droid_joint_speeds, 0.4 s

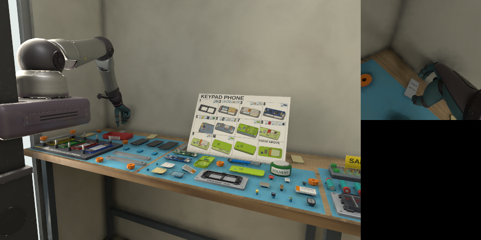R joints -16 77 21 48 -57 27 50, 742 302 861, 0 0 -100, 98 19 0, 54, tips 15 12 124, 24 81 125, 6 81 125, -10 40 66, -22 39 59. Torso joints 765. Base. Camera -368 -639 1130, 89 43 -17, 44 -90 2

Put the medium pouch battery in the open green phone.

[-0.03, 0.20, -0.04, -0.17, 0.01, -0.06, -0.01, 0.44, 0.000, 0.000, 0.000, 0.000, 0.000, 0.000, 0.000, 0.000, 0.000, 0.000, 0.000, 0.000, 0.000, 0.000, 0.000, 0.000, 0.000, 0.000, 0.000]
